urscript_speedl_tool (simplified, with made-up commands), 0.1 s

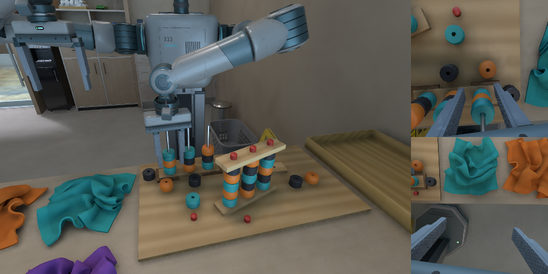R -413 183 628, 0 100 0, -99 0 -11, 128. L -103 402 566, 0 100 -1, -95 0 -31, 56. Base. Camera 495, 1 48 87, 100 -2 0

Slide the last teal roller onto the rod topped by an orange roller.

right: speedl(in_tool([0.000, 0.000, 0.000, 0.00, 0.00, 0.00]), a=5)
right: rq_move(0)
left: speedl(in_tool([0.146, -0.032, 0.039, 0.00, 0.17, -0.68]), a=5)
left: rq_move(144)
set_base([0.000, 0.000, 0.00])
